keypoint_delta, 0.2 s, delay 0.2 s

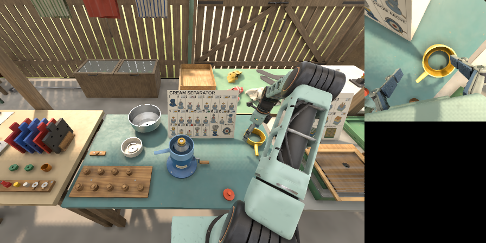R 407 697 561, -1 100 -1, 70 1 71, 138. Base. Camera 766, 0 73 69, 100 0 0

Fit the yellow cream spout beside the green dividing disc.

R543518516497503509509498496 B500500500
